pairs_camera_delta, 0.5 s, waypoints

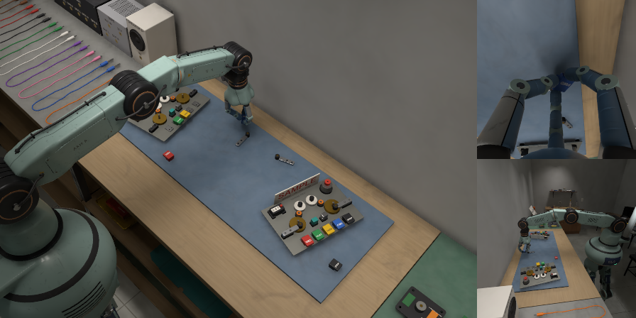R 9 -140 1638, 7 62 78, 100 -9 -2, 18, tips 0 -5 145, 20 10 146, -21 11 146. Base. Camera 2085, 2 -64 -77

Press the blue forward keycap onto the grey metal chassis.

position x=-9 y=+15 z=-25 rotation rx=-2.4 ry=+32.4 rz=+46.6 grip=-15 thumb thumb_x=+0 thumb_y=+6 thumb_z=-4 index index_x=-12 index_y=-6 index_z=-5 middle middle_x=+13 middle_y=-6 middle_z=-5 | base forward=+0 left=+0 turn_left=+0.0
